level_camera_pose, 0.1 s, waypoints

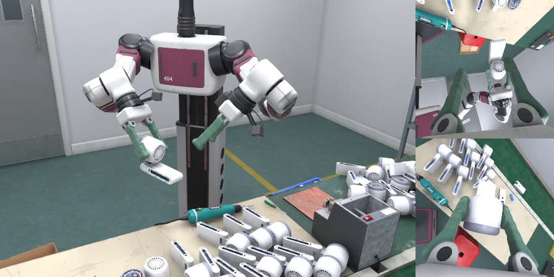R -139 408 863, 48 76 -45, -54 -15 -83, 59. L -1 369 852, -63 77 9, -35 -18 -92, 74. Camera 710, 0 40 92, 100 -1 0
R465602466548576455446485417059 L500592463437577509465482408074

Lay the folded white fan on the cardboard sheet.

R460611461544573448433488426050 L505593462437577508465481408074
